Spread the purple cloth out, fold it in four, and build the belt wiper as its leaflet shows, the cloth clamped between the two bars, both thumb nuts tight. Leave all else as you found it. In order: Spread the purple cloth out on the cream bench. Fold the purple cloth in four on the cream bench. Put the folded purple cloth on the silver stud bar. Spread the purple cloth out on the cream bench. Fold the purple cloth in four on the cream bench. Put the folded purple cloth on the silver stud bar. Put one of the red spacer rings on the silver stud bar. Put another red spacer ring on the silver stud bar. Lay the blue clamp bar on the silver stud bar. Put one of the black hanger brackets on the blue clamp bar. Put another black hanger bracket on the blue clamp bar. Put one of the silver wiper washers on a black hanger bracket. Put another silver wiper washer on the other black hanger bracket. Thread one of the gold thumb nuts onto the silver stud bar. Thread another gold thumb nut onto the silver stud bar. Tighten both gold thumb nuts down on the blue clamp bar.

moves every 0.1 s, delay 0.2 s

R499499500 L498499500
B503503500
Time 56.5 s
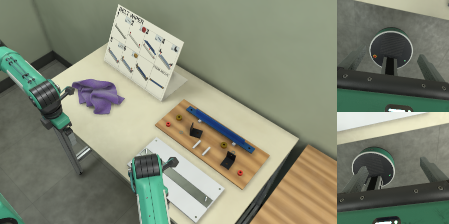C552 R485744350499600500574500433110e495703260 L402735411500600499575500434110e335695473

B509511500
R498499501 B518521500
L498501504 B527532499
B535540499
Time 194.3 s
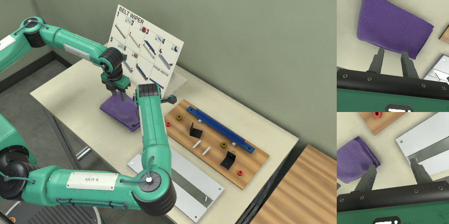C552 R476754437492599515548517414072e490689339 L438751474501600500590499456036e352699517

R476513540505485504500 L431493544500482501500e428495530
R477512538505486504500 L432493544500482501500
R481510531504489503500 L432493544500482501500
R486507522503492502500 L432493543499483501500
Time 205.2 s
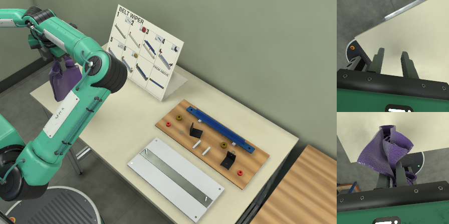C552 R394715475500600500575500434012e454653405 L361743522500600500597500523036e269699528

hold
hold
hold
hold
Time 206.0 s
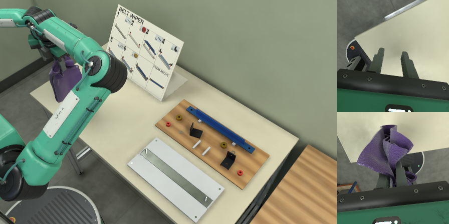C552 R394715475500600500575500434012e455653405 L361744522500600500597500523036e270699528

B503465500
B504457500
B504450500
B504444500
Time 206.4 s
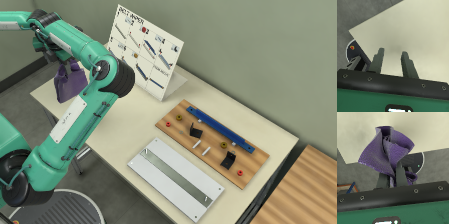C552 R404715467500600500575500434012e466653396 L370743514500600500597500523036e282699520

B505439500
B506433500
B506430500
B506427500
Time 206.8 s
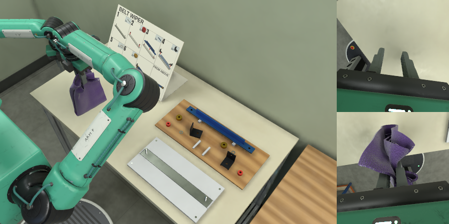C552 R423715453500600500575500434012e486653381 L389743500500600500597500523036e301699504

B506427500
B506427500
B506428500
B506431500
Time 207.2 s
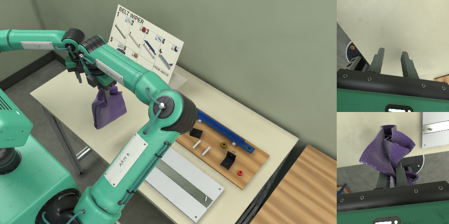C552 R447715435500600500575500434012e510653363 L414743482500600500597500523036e325699486

B505435500
B505438500
B505444500
B504451500
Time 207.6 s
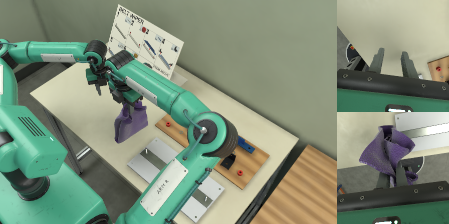C552 R470715418500600500575500434012e532653347 L436744465500600500597500523036e347699469

B503459500
B502467500
B502476500
B501484500
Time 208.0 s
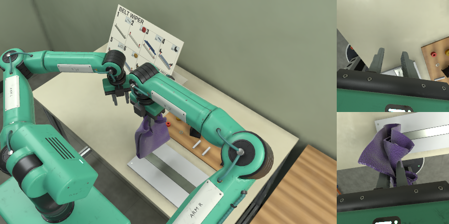C552 R486715406500600500575500434012e547653336 L452743453500600500597500523036e362699459

hold
hold
hold
hold
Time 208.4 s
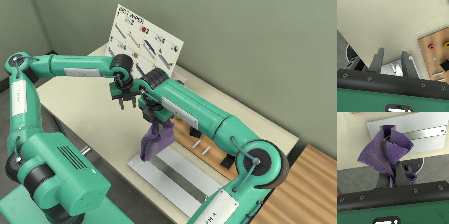C552 R490715403500600500575500434012e550653333 L456743450500600500597500523036e365699456

hold
hold
R500499498
hold
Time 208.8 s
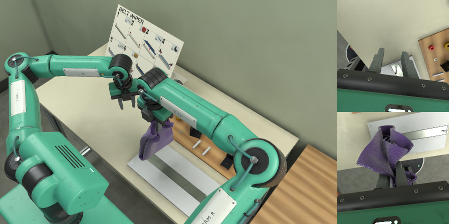C552 R490715403500600500575500434012e550653333 L456744450500600500597500523036e365699456

hold
hold
hold
hold
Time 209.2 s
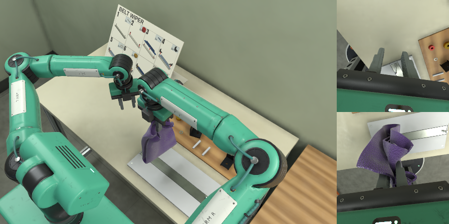C552 R489715403500600500575500434012e550653334 L456744450500600500597500523036e365699456

hold
hold
hold
hold
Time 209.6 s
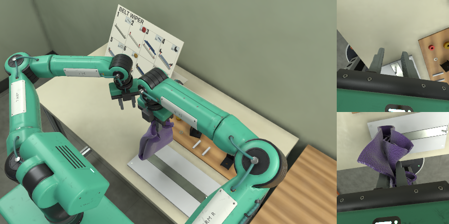C552 R489715403500600500575500434012e550653333 L456743450500600500597500523036e365699456

hold
hold
hold
hold
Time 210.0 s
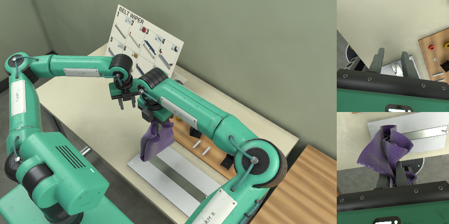C552 R489715403500600500575500434012e550653333 L456743450500600500597500523036e365699456

hold
hold
hold
hold
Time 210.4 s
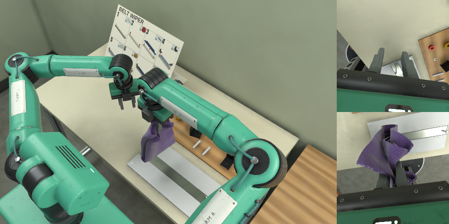C552 R489715403500600500575500434012e550653333 L456743450500600500597500523036e365699456

hold
hold
hold
R500509499 L508499507
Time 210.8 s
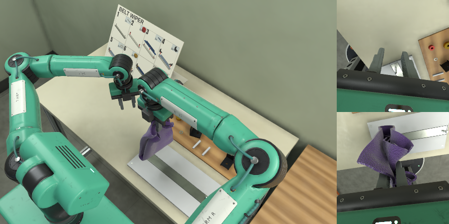C552 R489715403500600500575500434012e550653333 L456743450500600500597500523036e365699456

R499521499 L517499517
R499532499 L531501527500499500500
R500537499 L542504530500496500500
R502536497501500502500e508515505 L551511519501491500500
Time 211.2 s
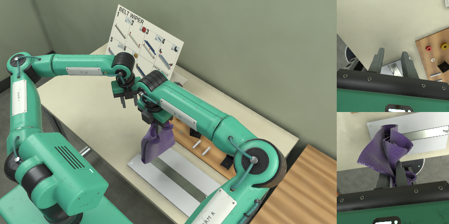C552 R489721403500600500575500434012e551657336 L460743455500600500597500523036e371699458

R506532493503500503500 L555517504501485500500
R510529488505500505500 L550521487501482500500e549504503
R514529484506500507500 L543522476501482499500e544503500
R516529483507500508500 L534526475501485499500e535508499
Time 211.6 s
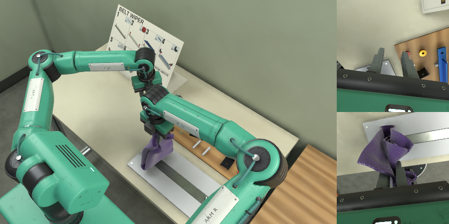C552 R492738402496600503575505434012e556663335 L483750461499600499591501541036e392700461

R517528482507500508500 L526528479501490499500
R518528482507500508500 L518528486
R519529481507500508500e529526467 L511524490
R519528481507500508500 L506513495
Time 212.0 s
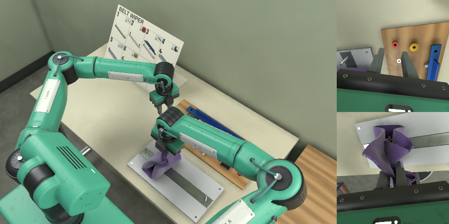C552 R498749396487598511574518435012e569673324 L495760454500600500584500555036e404704461

R519526481507500507500 L502503497
R518525482506500506500 L500499499500499500500
R517523483505500505500
R516522484504500504500 L499499499500500500500
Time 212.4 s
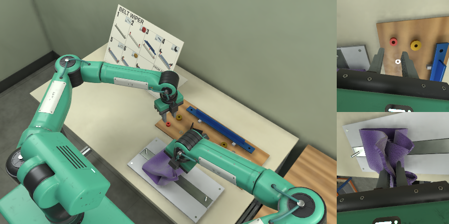C552 R506761388476595521571531437012e579684310 L497765452500600500584500555036e405706461

R516521485504500504500
R514519486504500504500e509517474
R511515488503500504500
R506508493502500502500
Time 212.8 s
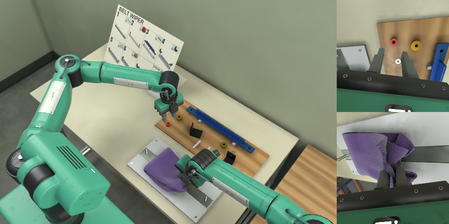C552 R513770382471592526569539439012e584692298 L497765452500600500583500555036e405706461

hold
hold
hold
hold
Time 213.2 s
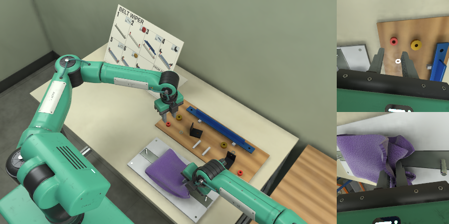C552 R516773380468591528568542440012e585694295 L497765452500600500583500555036e405706461

hold
R502501497500500500522 L499510501
R504502495 L498521504
R506500494 L497526504
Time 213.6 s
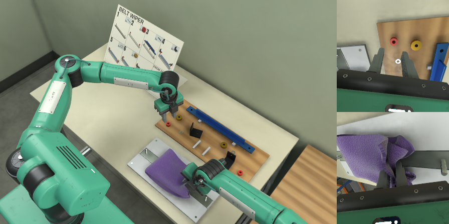C552 R516774380469591528568542440015e585694295 L497767452500600500583500555036e405706461

R506494494 L497523503
R508482492 L498519501
R510472490500501500500 L499514500
R516470492499504498500 L500507499
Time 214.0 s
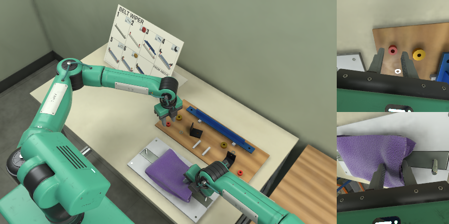C552 R519771377468591528568542440034e586693290 L496777454500600500583500555036e405711461

R523474498497509496503 L499502499
R533483507493516494500e496481501
R541493514490522493500e495480513 L499500500
R549498520487528491500e493480526
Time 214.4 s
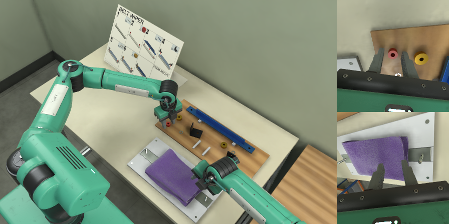C552 R529761377476593527561536430037e585687284 L496779454500600500583500555036e405712461

R555499521484532491500e492482533
R553499520484531493500e491486535
R548500518485528495500e492492534
R542504516488521497500e494500531
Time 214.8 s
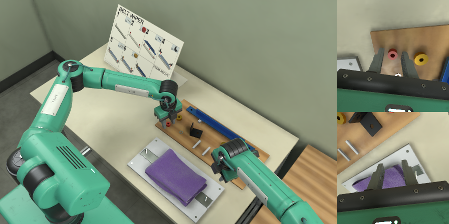C552 R550760385495599513529513405037e582680295 L496779454500600500583500555036e405712461

R536510514492515498500e496506526
R528514512496508498500e498509519
R520513509499503499500
R510508504
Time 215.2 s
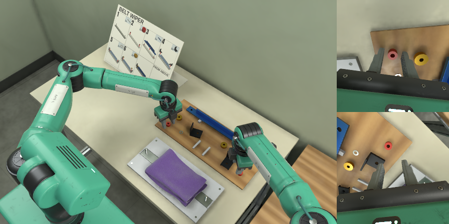C552 R565764392500600500506500400037e580681305 L496779454500600500583500555036e405712461

hold
hold
R499499499
hold
